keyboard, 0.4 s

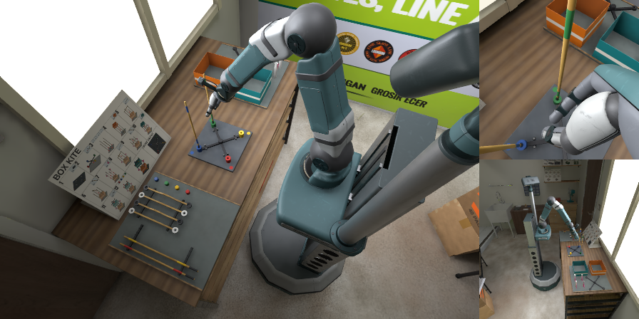R -145 851 671, -52 80 -31, 15 44 88, 0, tips 15 36 124, 16 58 125, 6 44 74. Base. Camera 1076, -3 88 48, 100 3 0

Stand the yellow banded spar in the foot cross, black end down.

> a32 f18 s95 k10 q4 l10 z4 thumb 0 -2 1 index -1 2 1 middle 0 0 1
